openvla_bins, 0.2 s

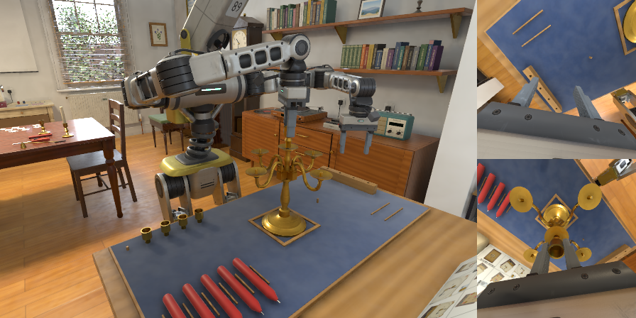R 137 -76 743, 1 94 35, -6 -35 94, 26. L 398 -31 942, 1 94 34, -99 -4 12, 69. Base. Camera 1316, -1 -94 -35

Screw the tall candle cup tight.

128 128 128 128 128 127 0 128 128 128 128 128 128 159 128 128 128
